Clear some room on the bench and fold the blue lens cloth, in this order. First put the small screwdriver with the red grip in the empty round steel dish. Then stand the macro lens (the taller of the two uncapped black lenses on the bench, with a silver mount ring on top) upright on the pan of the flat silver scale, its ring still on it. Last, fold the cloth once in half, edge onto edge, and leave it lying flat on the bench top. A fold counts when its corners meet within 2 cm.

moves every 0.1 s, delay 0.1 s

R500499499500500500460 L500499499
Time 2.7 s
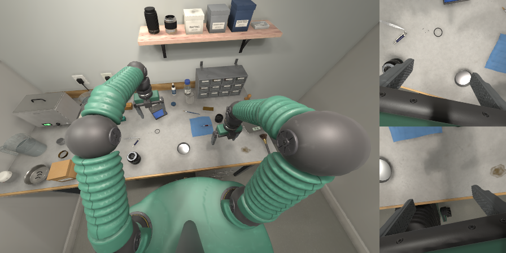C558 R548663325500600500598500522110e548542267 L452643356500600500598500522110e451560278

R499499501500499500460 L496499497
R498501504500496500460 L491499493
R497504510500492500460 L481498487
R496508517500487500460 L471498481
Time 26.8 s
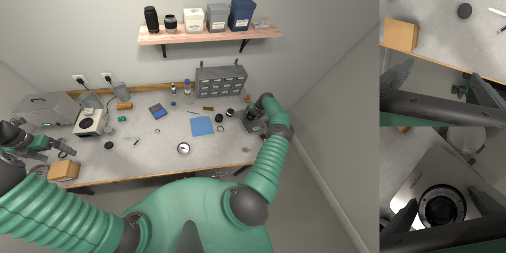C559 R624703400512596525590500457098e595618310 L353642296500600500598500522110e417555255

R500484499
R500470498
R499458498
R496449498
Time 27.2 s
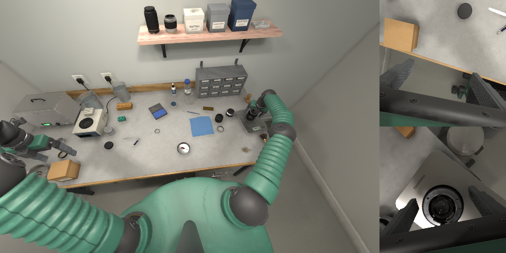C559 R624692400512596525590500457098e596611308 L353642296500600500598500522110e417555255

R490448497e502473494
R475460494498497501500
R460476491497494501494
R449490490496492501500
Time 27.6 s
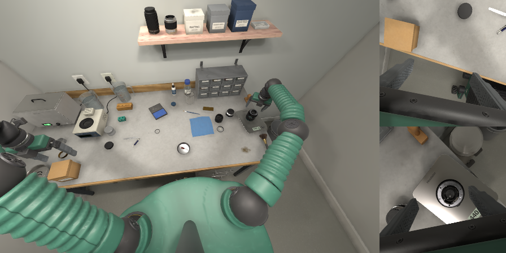C558 R615677398510597524592500461097e597599305 L353643296500600500598500522110e417555255

R445498489496492501494
R443503489496492501494e493490503
R445504489496492501500
R445504489496492501494
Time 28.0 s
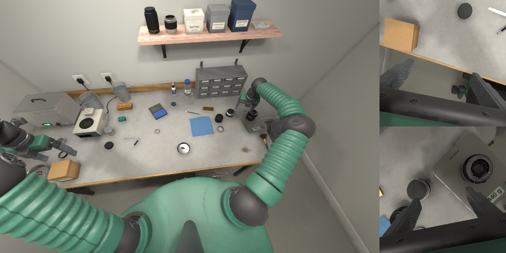C559 R589678394507598519596498473080e595593305 L353643296500600500598500522110e417555255

R444504489496493501500
R445505489496493501494e485499511
R445504489496492501500e484502513
R445505489496492501494e482502513
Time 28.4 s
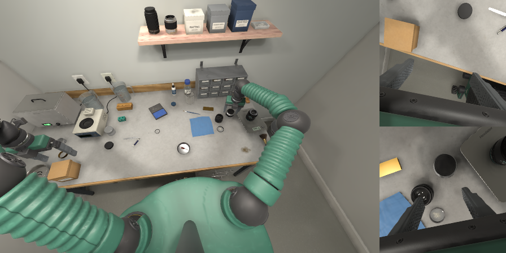C559 R569680390505599515598498482074e589591308 L353643296500600500598500522110e417555255

R445504490496492501500e479502514
R446504489496492501494e478504514
R446504489496492501500e476505514
R446504489496493501494e474506514
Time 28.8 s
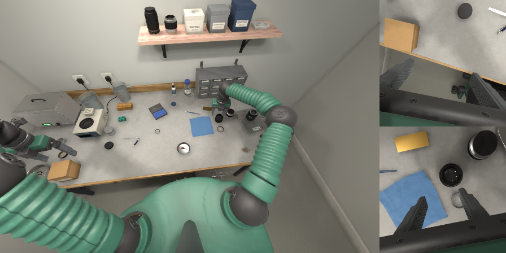C559 R543683386503600509600498495056e580591314 L353643296500600500598500522110e417555255

R446504489496493501500e472508515
R446506489496492501494e471510514
R447508490496492501500e469512514
R452511490497493501494e470514513
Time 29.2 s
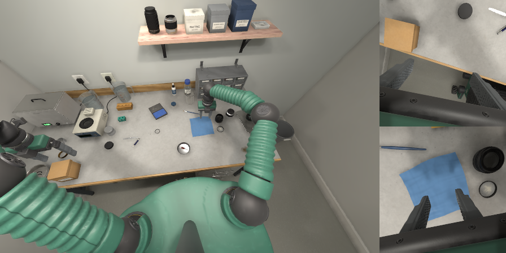C559 R521687382501600503600499506044e568595319 L354643296500600500598500522110e417555255

R458514491497494501500
R471513493498495501494
R483509496499497501500
R494504498
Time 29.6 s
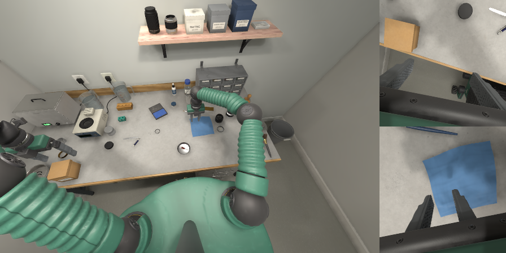C559 R510692379500600500599500512038e560600323 L354643296500600500598500522110e418555255

hold
R501499499
hold
hold
hold
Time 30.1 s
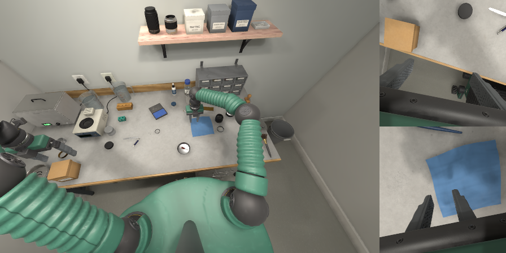C559 R510692379500600500599500512038e559600323 L354643296500600500598500522110e418555255

hold
R503499500
hold
hold
hold
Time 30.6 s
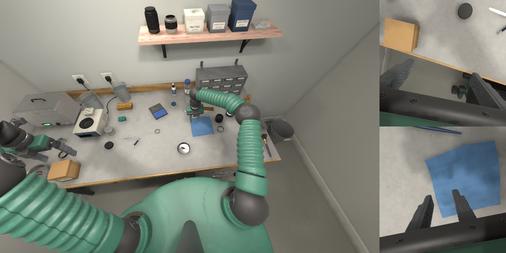C559 R510692380500600500599500512038e559600323 L354643296500600500598500522110e418555255

R501505499
R501513498500499500500
R501525498
R502533498500498500500
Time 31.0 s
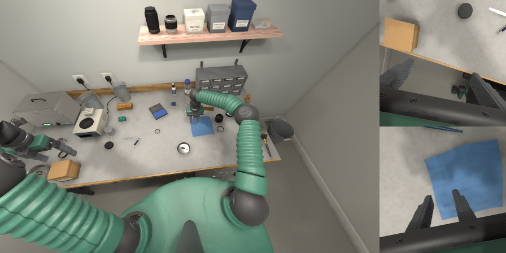C558 R510698379500600500599500513038e559603324 L354643296500600500598500522110e418555255

R502531498e498522504
R501522498
R501515498
R501511499
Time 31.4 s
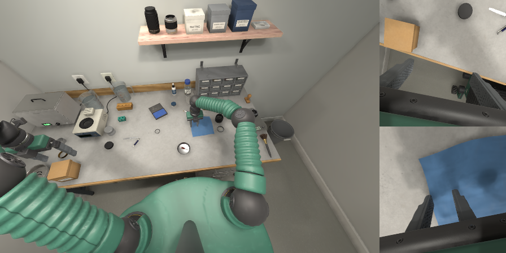C559 R510709379500600500599500514038e558610324 L354643296500600500598500522110e418555255

R501509499
R501507499500500500495
R503504500
R505503500500500500495
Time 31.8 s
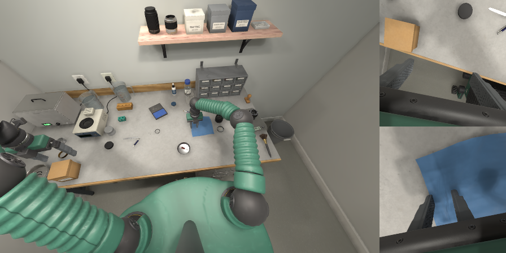C558 R511712379500600500599500515030e558611325 L354643296500600500598500522110e418555255

R507503500
R508503500500500500495
R508503501
R508503500500500499495
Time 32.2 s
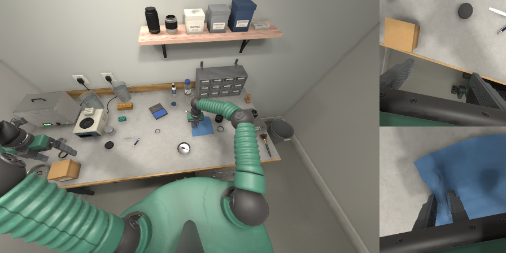C558 R513712380499600500599500515020e559611325 L354643296500600500598500522110e418555256

R508503500
R508503500500500500495
R509503500
R508503500500500499495
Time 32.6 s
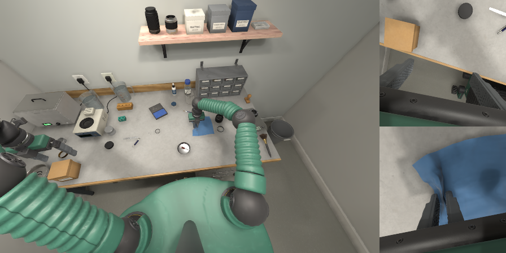C558 R515712380499600501599501515010e561611325 L354643296500600500598500522110e418555256

R506503500
R504503500500500499497
hold
R503503499500500500497
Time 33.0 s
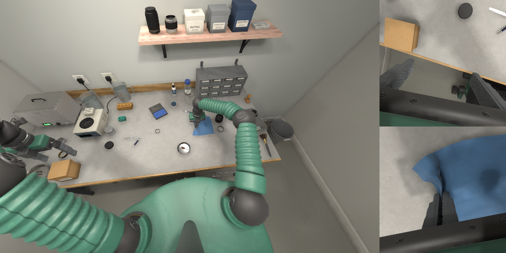C558 R515712380500600501599500515004e561611325 L354643296500600500598500522110e418555256

hold
hold
R506498500
R510492500
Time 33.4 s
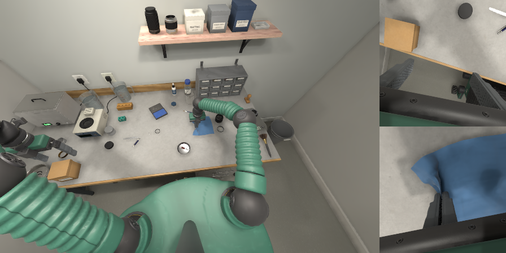C558 R516711380500600501599500515002e561610325 L354643296500600500598500522110e418555255

R513484501500500500505
R516477501e511489497
R518475501e512490497
R519477502e512493497
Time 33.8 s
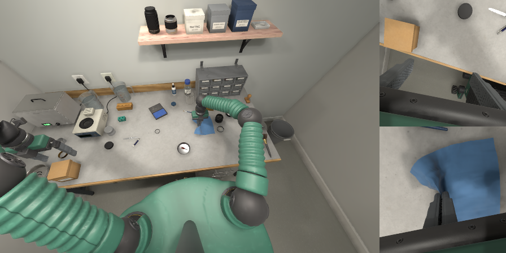C558 R521704381500600501599500515002e566606323 L354643296500600500598500522110e418555255

R522485503
R525495503
R523505503
R518512502
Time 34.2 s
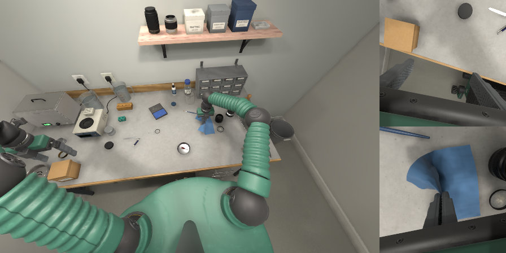C559 R530701382500600500599500515002e571605321 L354643296500600500598500522110e417555255

R512514501
R507512500
R503506500
hold
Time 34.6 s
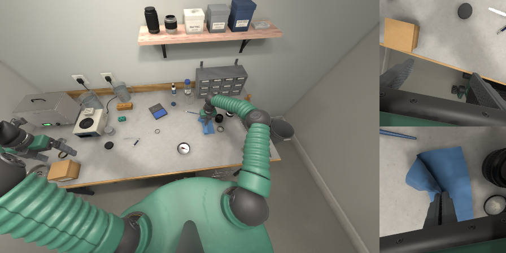C559 R534707383500600500599500515002e572607321 L354643296500600500598500522110e417555255

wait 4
R500499499
hold
hold
hold
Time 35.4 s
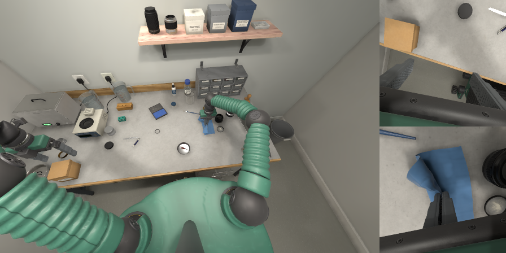C559 R533707383500600500599500515002e572607321 L354643296500600500598500522110e417555255

R504500500
R509501500500499500500
R511501501500498500500
R511501501500498500540
R510500501500499500540
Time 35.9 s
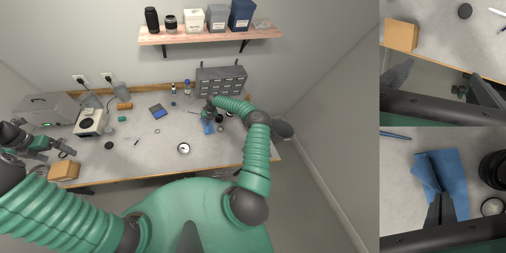C559 R537708383500600500599500517009e573608321 L354643296500600500598500522110e417555255

R510499501500500500539
R511499501
R512499501
R510498501
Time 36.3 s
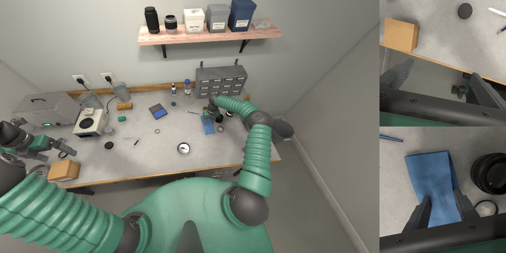C559 R541708384500600500599500517048e575608320 L354643296500600500598500522110e417555255

R507498500
hold
hold
hold
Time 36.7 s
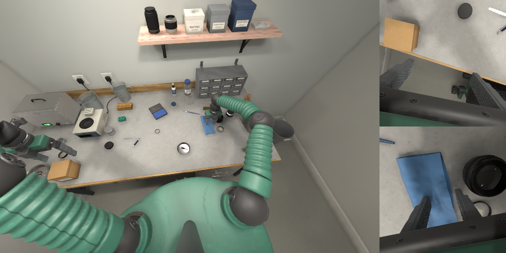C559 R543708384500600500599500517048e576608320 L353643296500600500598500522110e417555255

R500492499e501501500
R500483499500500500532
R500470497
R498459493
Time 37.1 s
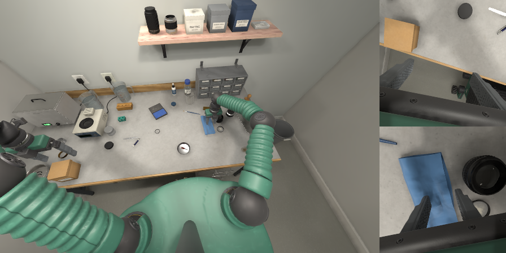C559 R543704384500600500599500517061e577605319 L353643296500600500598500522110e417555255

R495455486
R494458480e508473489
R494469482
R497481488
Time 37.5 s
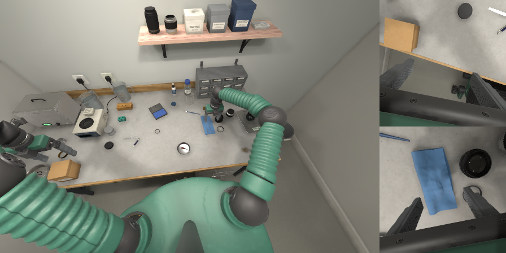C558 R541687379500600501599500517080e580593314 L354643296500600500598500522110e417555255

R499491494
hold
R500498499
hold
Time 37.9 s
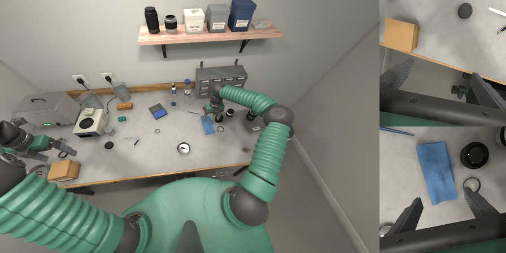C559 R540683377500600500599500517080e581591313 L354643296500600500598500522110e417555255

hold
hold
hold
hold
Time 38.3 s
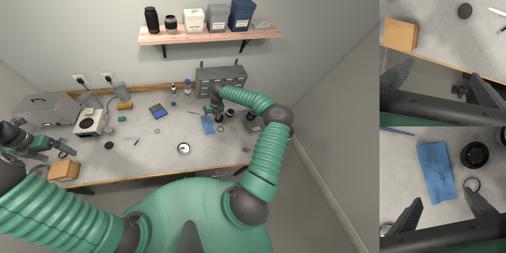C558 R540683377500600500599500517080e581591314 L354643296500600500598500522110e417555255

hold
hold
hold
hold
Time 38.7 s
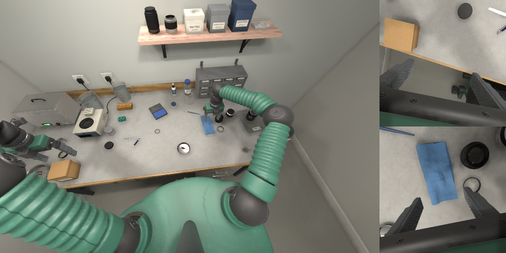C559 R540683377500600500599500517080e581591313 L354643296500600500598500522110e417555255

done
